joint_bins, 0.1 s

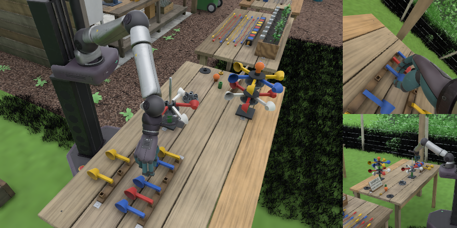R joints 18 65 -39 70 7 29 60, 528 -476 104, 7 -1 -100, -7 -100 0, 26, tips 15 26 124, 24 68 125, 6 67 125, -10 40 66, -21 39 59. Torso joints 687. Base. Camera 695 -961 827, -15 73 -66, 97 22 2

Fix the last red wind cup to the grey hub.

137 137 128 112 130 136 131 70 128 128 128 128 128 128 128 128 128 128 128 128 128 128 128 128 128 128 128
